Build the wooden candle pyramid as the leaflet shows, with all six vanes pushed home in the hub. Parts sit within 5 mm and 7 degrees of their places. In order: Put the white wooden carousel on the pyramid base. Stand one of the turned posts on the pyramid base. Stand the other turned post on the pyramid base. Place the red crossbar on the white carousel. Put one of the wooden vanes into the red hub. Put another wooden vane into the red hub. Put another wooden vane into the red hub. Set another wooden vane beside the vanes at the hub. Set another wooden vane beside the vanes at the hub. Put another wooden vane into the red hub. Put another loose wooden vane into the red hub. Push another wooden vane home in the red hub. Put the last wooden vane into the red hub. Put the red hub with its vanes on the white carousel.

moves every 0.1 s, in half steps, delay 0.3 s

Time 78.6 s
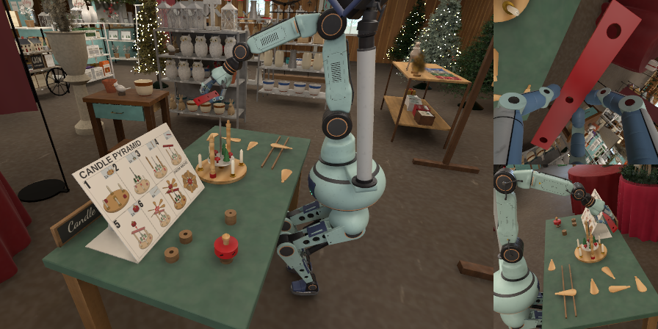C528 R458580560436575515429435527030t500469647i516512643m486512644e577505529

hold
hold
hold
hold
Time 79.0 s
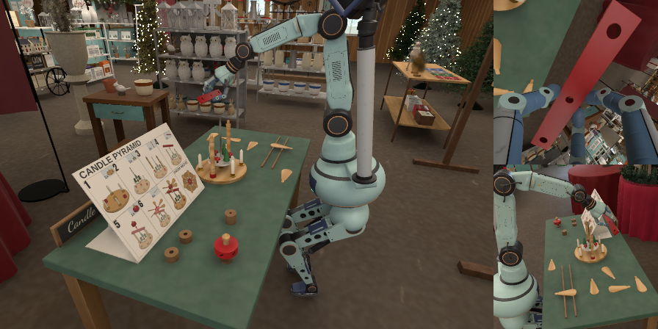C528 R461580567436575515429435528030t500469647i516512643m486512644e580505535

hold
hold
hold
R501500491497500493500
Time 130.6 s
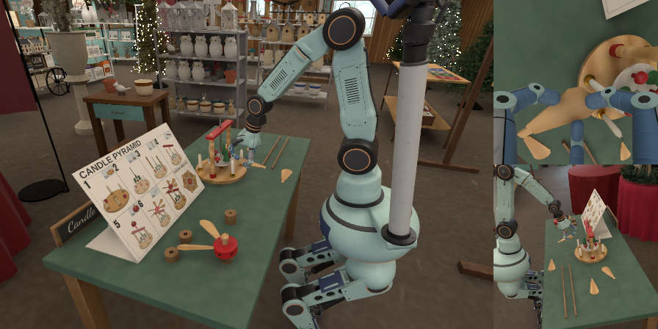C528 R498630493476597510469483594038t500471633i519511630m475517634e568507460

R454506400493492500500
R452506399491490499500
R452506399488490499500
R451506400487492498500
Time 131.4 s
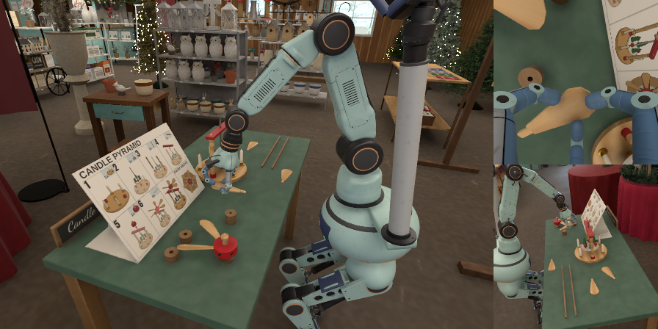C528 R478632448476597496457493590038t500471633i519511630m475517634e557510455

R451506400476488489500
R448508401474488488500
R448510401472488488500
R450510402470490487500
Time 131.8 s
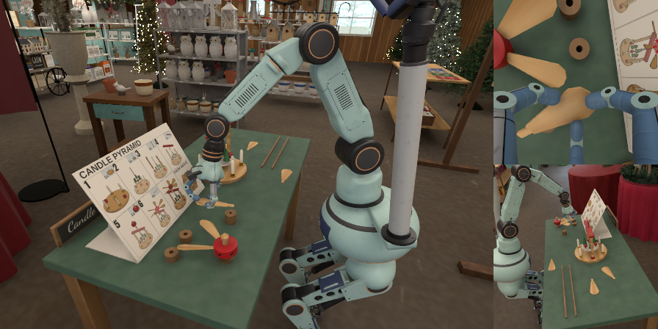C528 R470632429482597484452506587038t500471633i519511630m475516634e547516451

R451512405468490486500
R458512419471490490500
R467514437476492493500
R482518462483496496500
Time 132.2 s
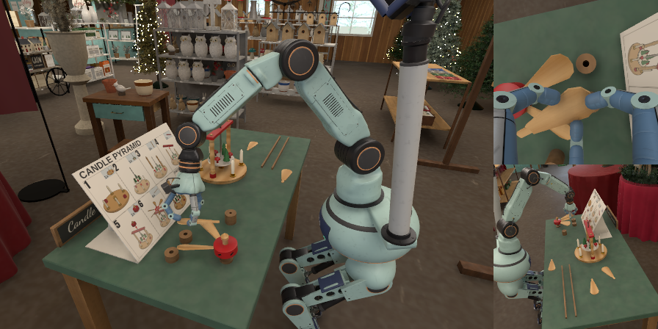C528 R459634404495592462446529579038t500471633i519511630m474516634e533526446

R494526479491498496500
R503530492
R508534498
R511532502499500502500
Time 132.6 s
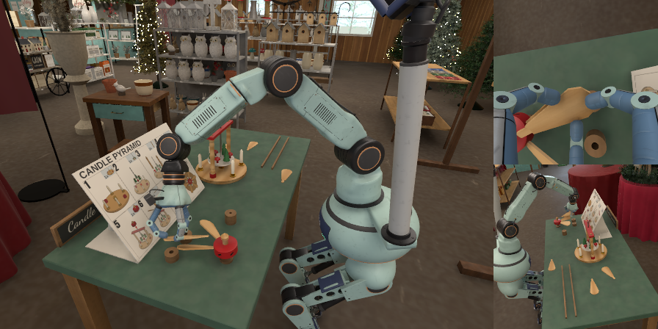C528 R454637392502586450444543571038t500471633i519511630m474516634e524536443

R511530502
R506518502
hold
hold
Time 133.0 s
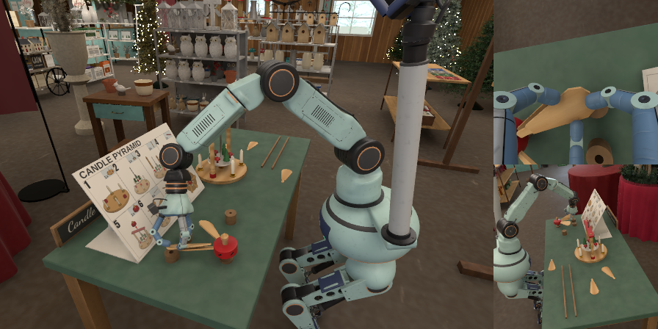C528 R455644391503586448444544570038t500471633i519511630m474516634e522539442

R500500500
hold
R500498500502502504500
R499498502504504508500
R500498500506504509500
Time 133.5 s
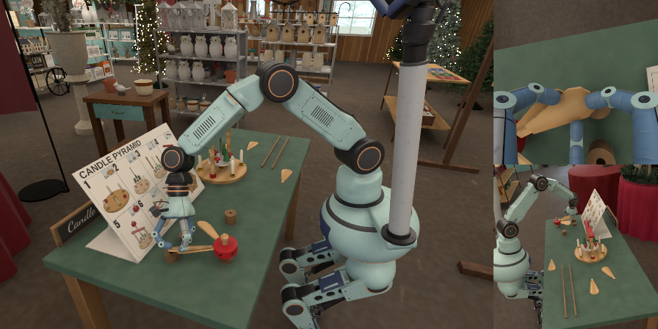C528 R456646391502585448444544570038t500471633i519511630m474516634e521539442

R500498500506504506500
R503498499
R506500502
R508498503
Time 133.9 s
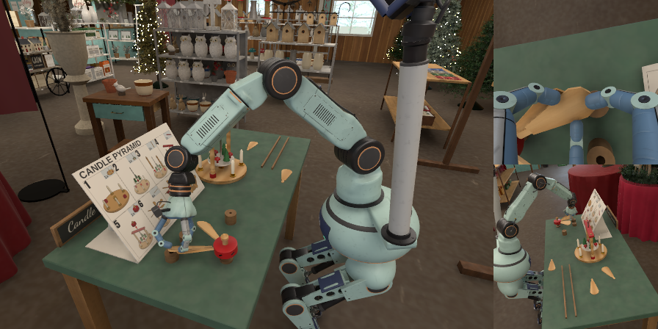C528 R456645392497587451444539573038t500471633i519511630m474516634e523537442

R506496502499500504500
R507492500499500509500
R510486499499500512500
R512484501500500514500
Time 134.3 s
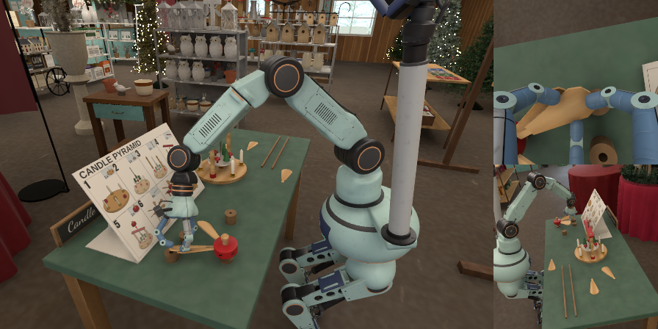C528 R457645392496587452444538574038t500471633i519511630m474516634e524536442

R512486501500500514500
R510492499499500509500
hold
hold
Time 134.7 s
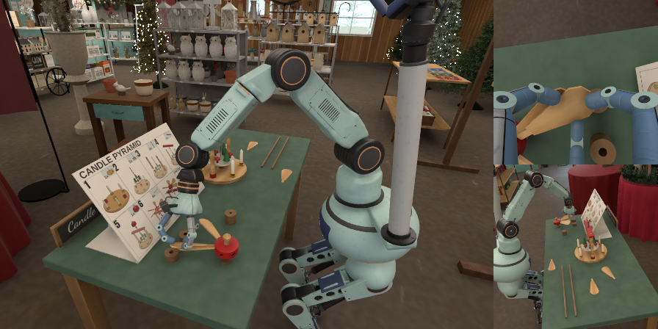C528 R458643392488586451441534574038t500471633i519511630m475517634e528532443

hold
R497500501
R491498499
R485498497
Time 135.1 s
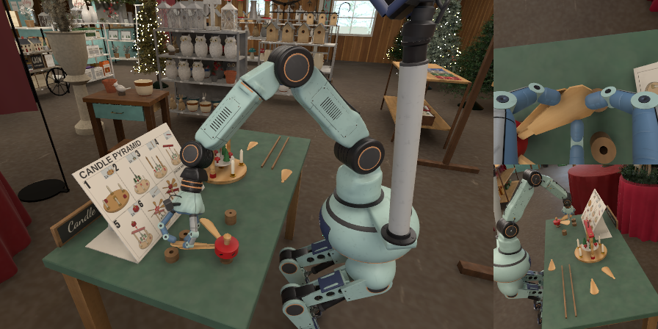C528 R459641392485586451440532573037t500471633i519511630m475516633e530530443

R485498497
R491498499
hold
hold
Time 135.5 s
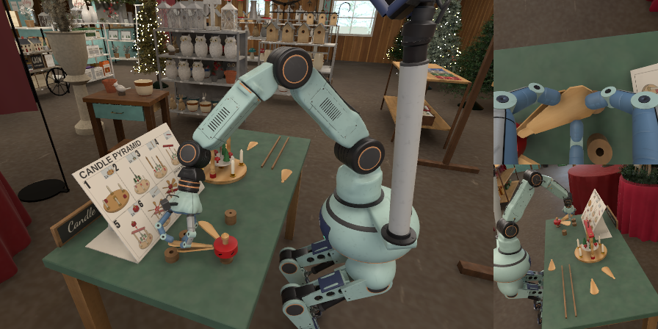C528 R457641392485586451440532573038t500471633i519511630m475516633e529531443

R499506497499498494500
R501514496495494489500
R499518494494494487500
R501516496496494488500
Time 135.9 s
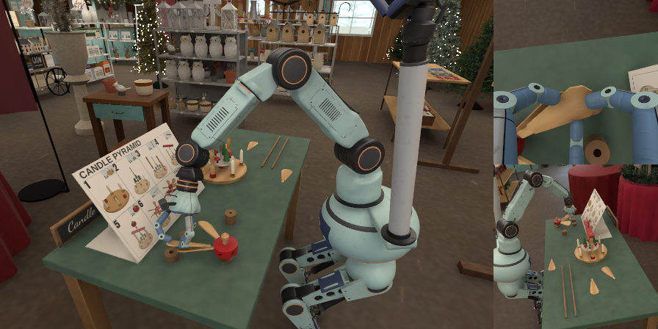C528 R456641392485586451440532573038t500471633i519511630m475516633e529531443

R502510497497496493500
hold
hold
hold
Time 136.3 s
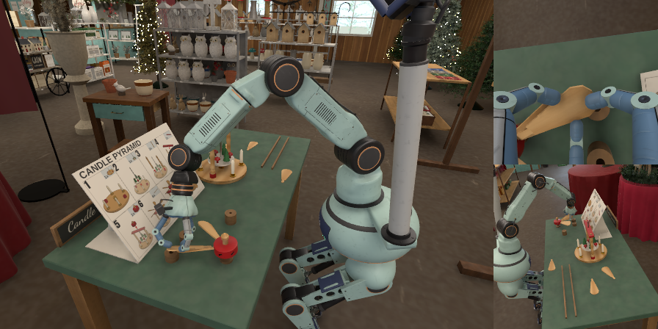C528 R456644390495585448440540569038t500471633i519511630m475516633e524536442

R499502497502500501500
R501502496
R502502497501500503500
R504502501
R506500502
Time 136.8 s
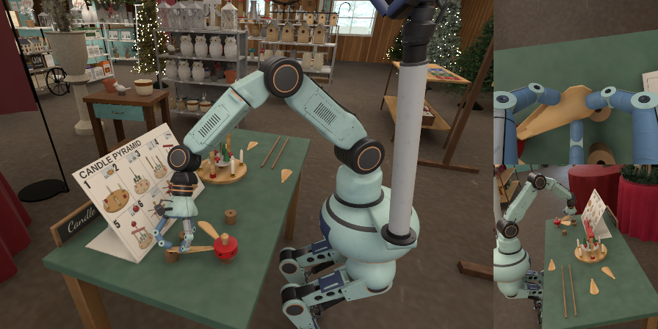C528 R456645390495585447440540569038t500471633i519511630m475516633e524536442

R506498502
R507496500501500503500
R507492500502500508500
R510488499501500513500
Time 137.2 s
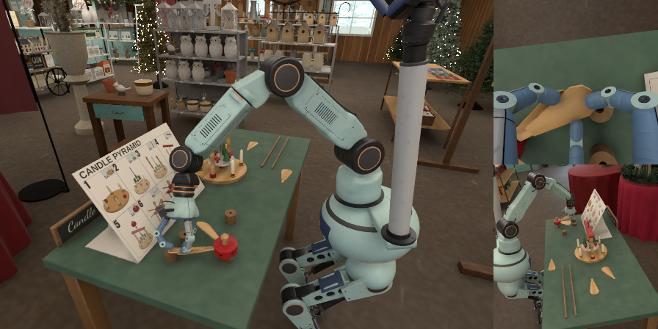C528 R457645390494585448439539569038t500471633i519511630m475516633e524536442

R512486501501500513500
R512488501501500513500
Rt500504499
R504498501
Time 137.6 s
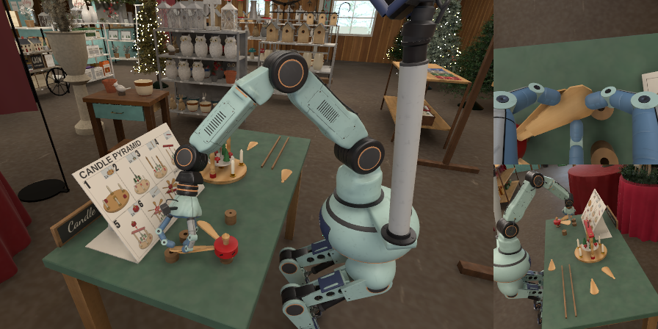C528 R458643390490585448437535570038t500471633i519511630m475516633e527532442

hold
Rm504493497
hold
R497500498
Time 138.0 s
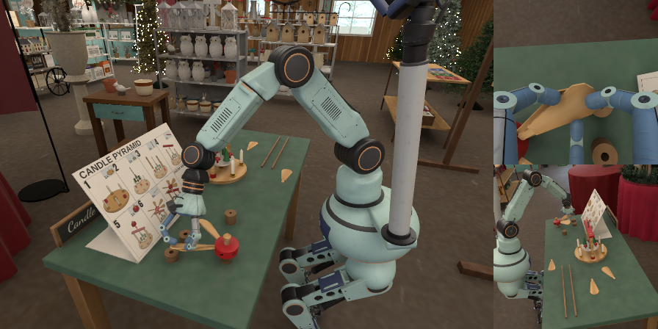C528 R460641390485584449436531570037t500471633i519511630m476515633e530530443

R491498496
R485498497
R484498499
hold
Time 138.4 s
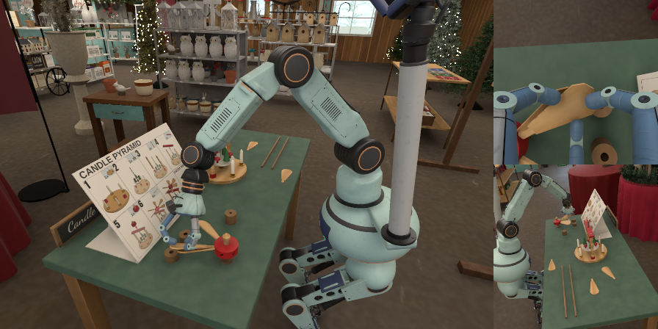C528 R459641390485584449436531570037t500471633i519511630m476515633e530530443

hold
hold
R499504497499498497500
R501510496497494493500
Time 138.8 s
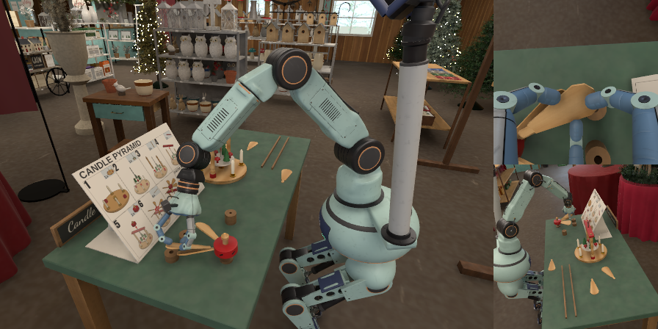C528 R457641390485584449436531570037t500471634i519511630m476515633e529531442

R502512494497492491500
R502512494495492489500
R502512494495492489500
R501512496497494491500
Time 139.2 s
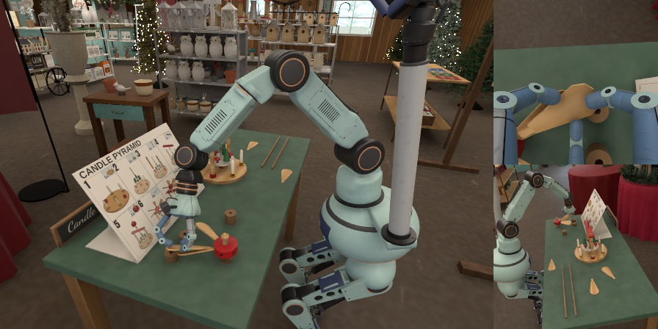C528 R457642389489584447435534568037t500471634i519511630m476515633e527532442

R499506497499496494500
hold
hold
R501500498
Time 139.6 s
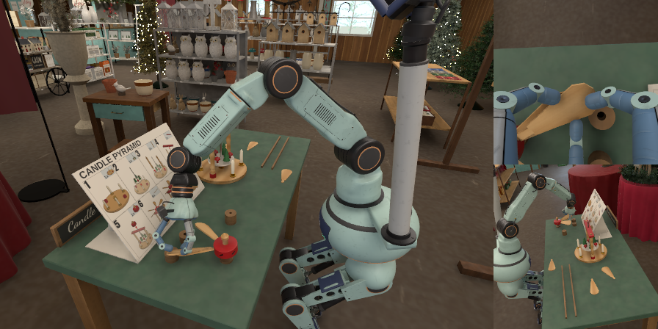C528 R457644388497583445434540564037t500471634i519511630m476515633e523537442

R502502497499500502500
R502502497499500504500
R503500499
R504500501
R506500502
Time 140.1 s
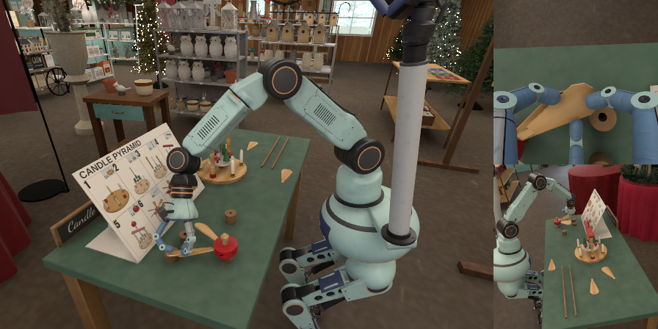C528 R458645387498583444434540563037t500471634i519511630m476515633e523537442

R509500501
R509498501501500503500
R507492500499500509500
R509488501499500512500t500505497m503493497
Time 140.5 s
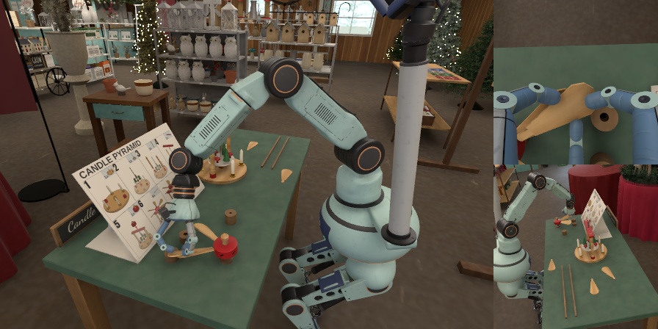C528 R458645387497583445433539563037t500471634i519511630m476515633e524536442

R511486502500500514500
R512488501501500513500
R509492501502500508500
R504496501501500503500
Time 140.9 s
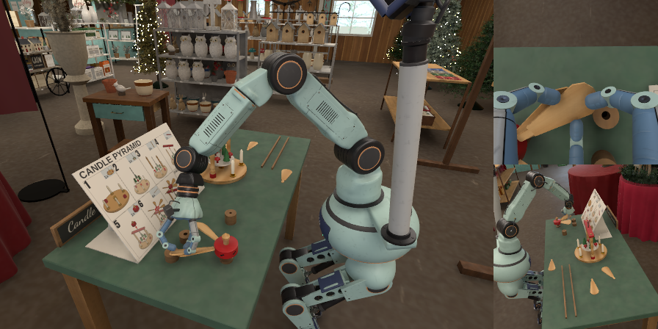C528 R460643388492583444431536563037t500471633i519511630m476515633e526533442

hold
hold
R504502498501502503500
hold
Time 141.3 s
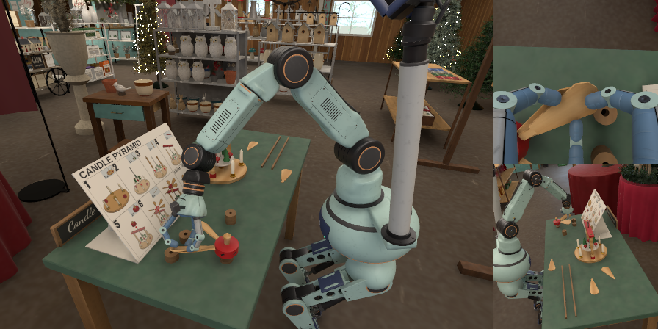C528 R461641388487582445429531563036t500472632i519511630m476515633e529530443

R508502498501502503500
R511502502
R512502503i499500499m505493497
R512502503
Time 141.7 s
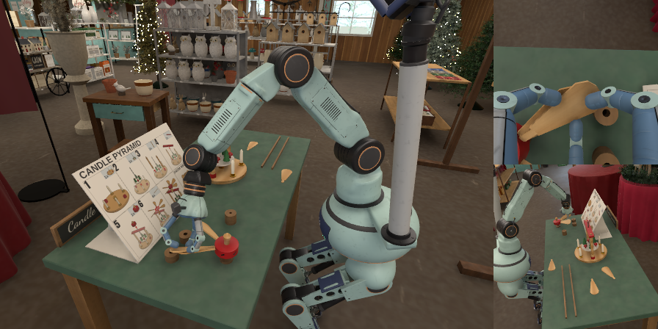C528 R461642388485582445429530564036t500472632i519511630m476515633e530530442

R511502502t500506499i496498499m507492497
R511502502
R512502503t500507498i496497498m507491496
R515502503
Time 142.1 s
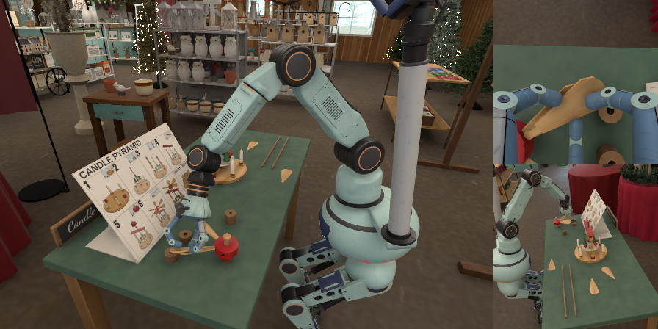C528 R464642388484582445429529564033t500473632i518511630m478513632e531529443

R513502502t500507497i497498498m506490494
R512502503
Rt500507497i497499499m506489495
R504502501t500510496i495497499m508487495
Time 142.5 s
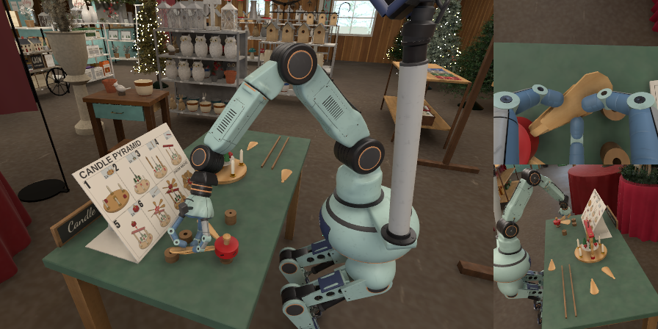C528 R466642388484582445429529564027t500475632i514508628m481513632e532528443

Rt500511495i495497498m508487494
hold
R502498501i497499499m507489494
R504480505503500499500t500504498i500501500m503495498
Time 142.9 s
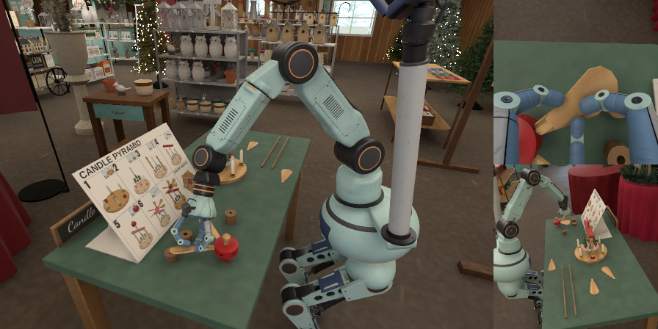C528 R467643389484582445429529564022t500476633i511506627m483512631e532527443

R508458513506500502500t500499500i503501501m499500500
R518444534515502503500t500497499i505502501m497501500
R529442558523504501500t500495500i506503501m495502500
R540458577528504502500t500489502i516510507m486507505
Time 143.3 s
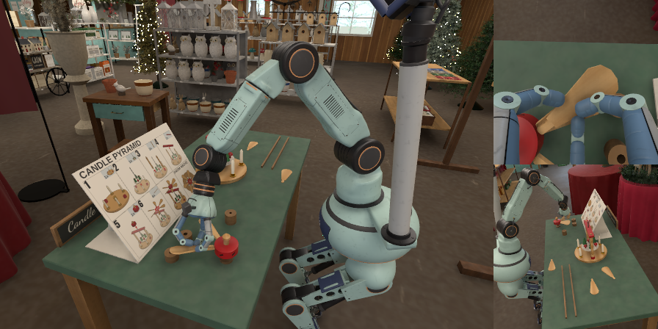C528 R467642389485582445429530564019t500476633i507504626m484513631e533526443

R546480590529504503500t500491502i517510508m488505504
R545492595529504503500t500495502i515509508m491503504
R546496598528504502500
R545498602528504502500
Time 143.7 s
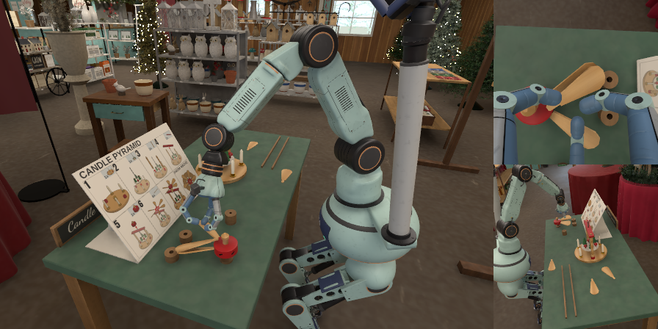C528 R473631401482589459430518569032t500470634i514508628m479515632e546517447

R543498601527504503500t500501500i502501501
R541498601524504504500
R541498601522504503500
R539498603521504502500t500499500
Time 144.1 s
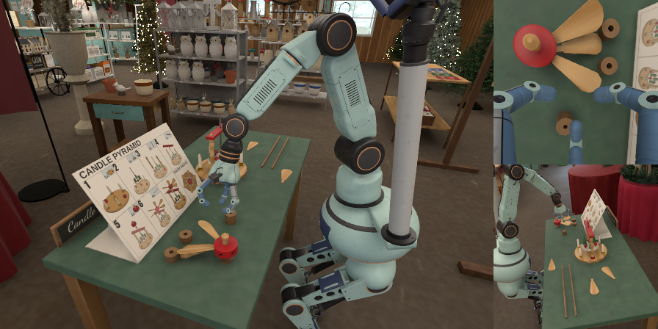C528 R483629422479595478432502574053t500465636i529517636m470518636e558510452

R538498605519504501500
R536500605514504500500
R534500607513502499500
R533498606513502499500
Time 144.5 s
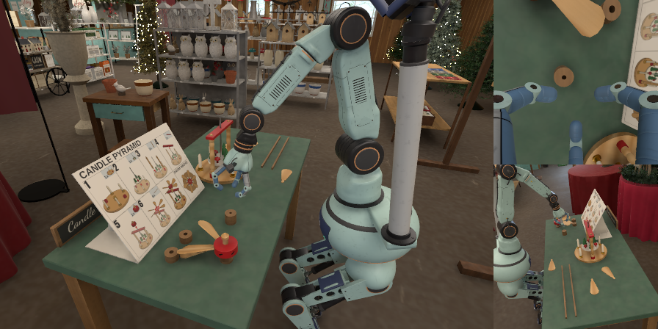C528 R491629445475597493434489575053t500466636i530517636m470518636e568507455

R530498606511502498500
R531498609509502497500
R528498610509504497500
R526498609511504498500
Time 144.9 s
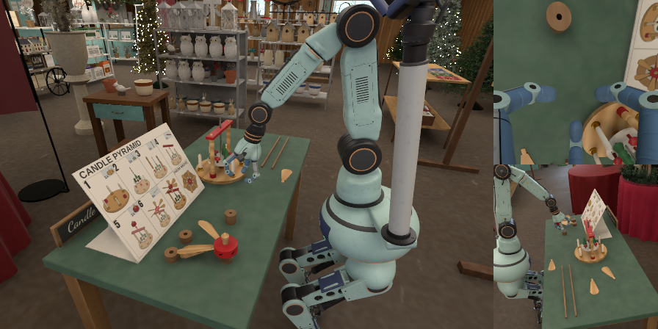C528 R499628467475597502436482574053t500465636i530517636m470518636e574505456

R525500610509502497500
R524500612509502497500
R521498610509502497500
R522500608508502496500
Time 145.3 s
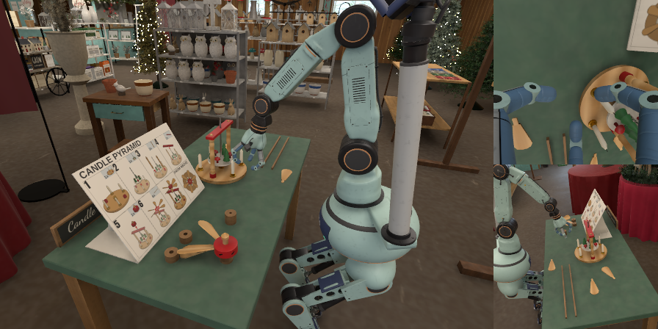C528 R505628490476597508437478574053t500465636i530517636m470518636e574505457

R519500611508502496500
R516502614506502494500
R514506613503502495500
R512512611502502494500
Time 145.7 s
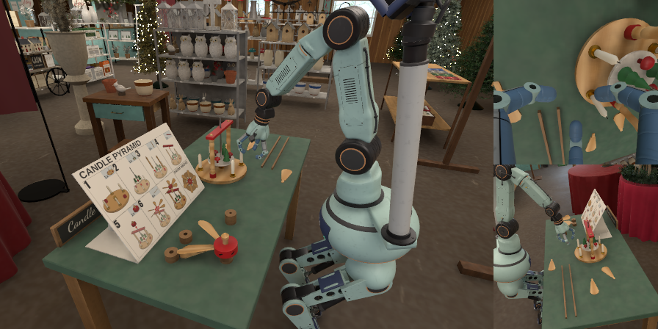C528 R509628514479597513437476574053t500465636i530517636m470518636e568507462

R512518609502502494500
R510522608499502494500
R509524609494502494500
R507524608493502493500
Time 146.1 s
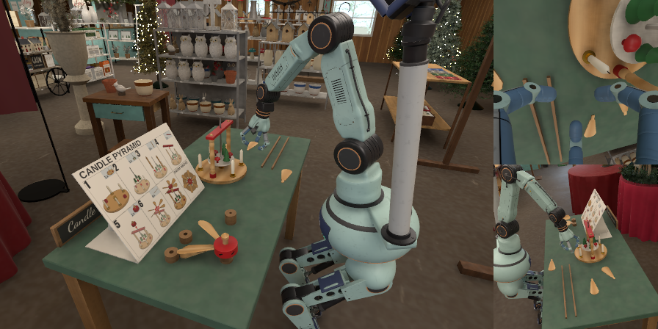C528 R512629538483597515437477574053t500465636i530517636m470518636e561511474

R506526607494500491500
R503526608494500491500
R500526608493502493500
R500524608493502493500
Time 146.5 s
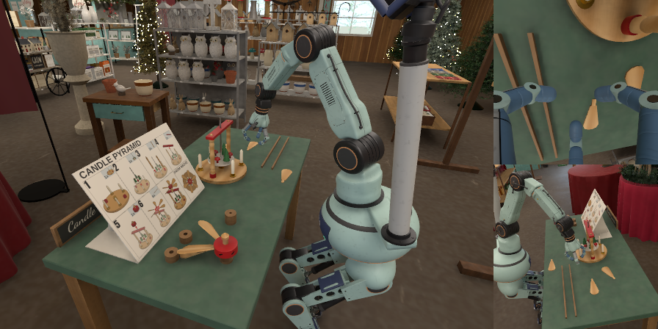C528 R514633558487598512437482575053t500465636i530517636m470518636e555520492

R500524608491500492500
R497522599494500491500
R497520587496502492500
R498520561498502496500
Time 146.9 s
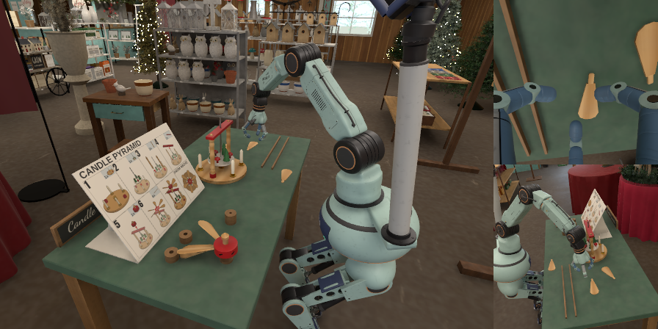C528 R515639584494600505436492577053t500465636i530517636m470518636e551536512

R497526537499500497500
R496528517
R497530505
R499520502
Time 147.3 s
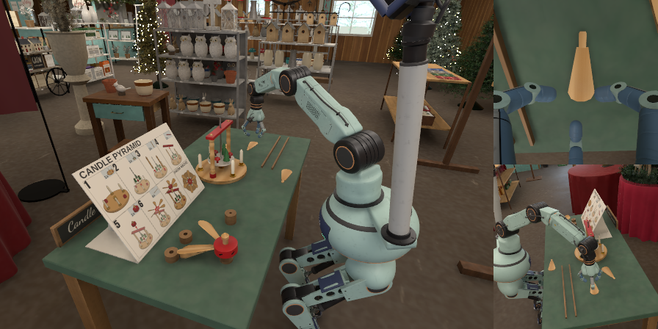C528 R515644602500600499437501577053t500465636i530517636m470518636e550557527

R500508500
hold
hold
R496516499502500501500
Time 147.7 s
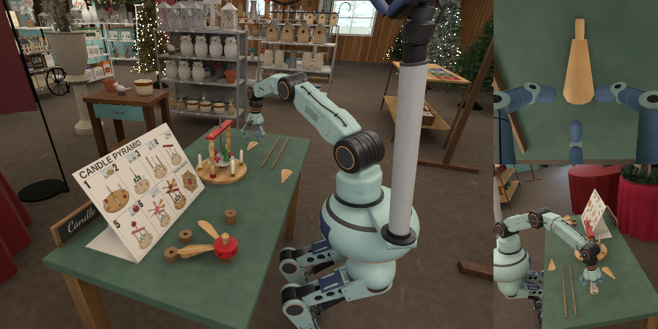C528 R514650605501600500437501577053t500465636i530517636m470518636e549562529

R491532499501500503500
R494534498
R497528501t500502498i498499496m502498496
R498520499t500503499i498499499m502498499
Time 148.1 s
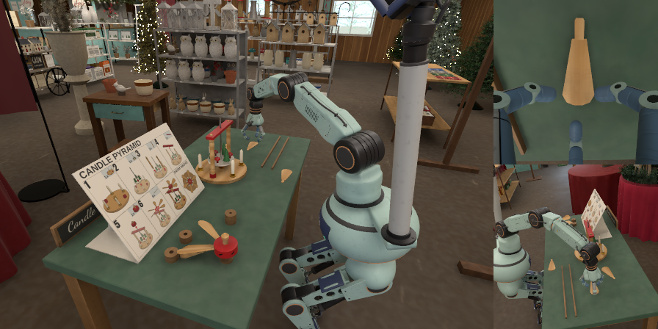C528 R514651605500600500437500577053t500465636i530517636m470518636e549562529

R498512499t500508497i491495497m509495497
Rt500502499i499500500m501500500
Rt500503500i495497497m506497497
Rt500501501i497498498m503499498
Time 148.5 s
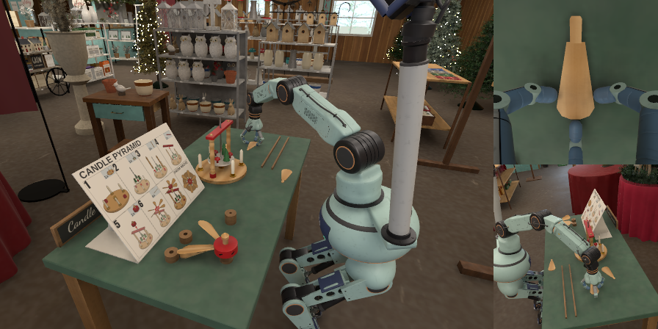C528 R513657604500600500437500577051t500466635i529516634m471517634e548565530

Rt500503498i495497497m505497497
Rt500504497m503498498
Rt500505496i495496497m504497498
Ri494496497
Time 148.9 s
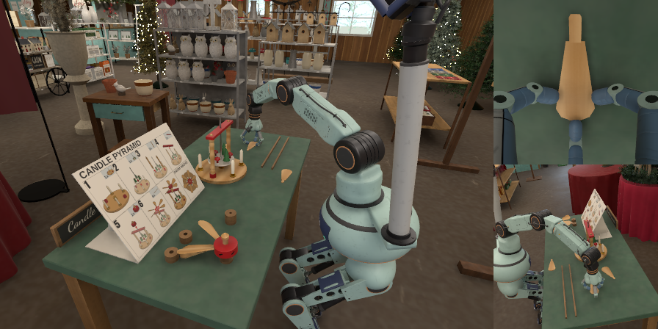C528 R513658604499600500437500577044t500469634i526515633m475515633e548566530

Rt500506497i493495497m505497498
R502498501t500507496i493494496m506496497
R503478499
R501456496502500501500t500508496i491493495m508495497
R498450474503494507500
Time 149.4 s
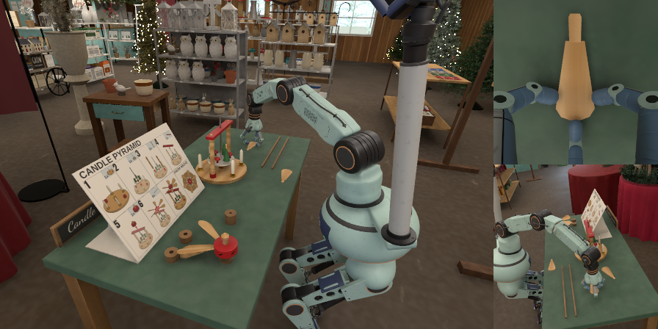C528 R513658604499600500437499577044t500468633i526515633m475514632e548566530

R500454450503486514500t500509496i490492494m509494496
R500458428506480521500
R499462411509476526500t500511495i489491493m510493494
R498464402511474524500
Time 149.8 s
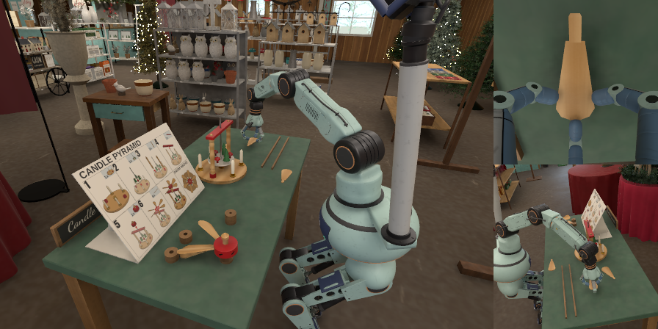C528 R513650601496600501434496575044t500468633i526515633m475514633e549558527

R496466401511474524500t500512494i487490492m512493493
R496466398511474524500
R495464396512474522500t500513493i486489491m513492492
R493464395510472521500
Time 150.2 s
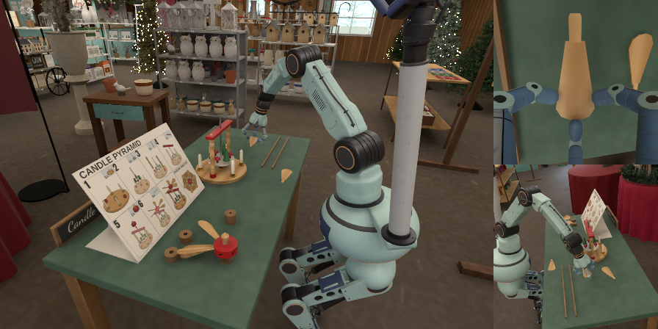C528 R512641582477597507424478561044t500468633i526515633m475514633e553535512

R491464395509472518500t500514493i485488490m514491491
R489464397511472517500
R486464395509472516500t500515492i483487489m516490490
R484468394507472512500
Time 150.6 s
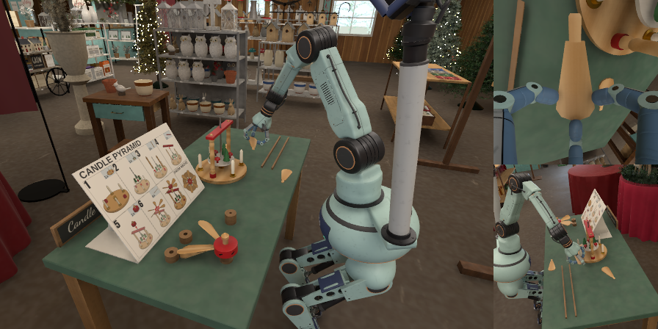C528 R510633559460591509419460543044t500468633i526515633m475514633e558520494

R483474395506472509500t500516492i482486488m517489490
R481484396504470505500
R477492394503470502500t500517490i481485486m518488488
R476500392502470501500
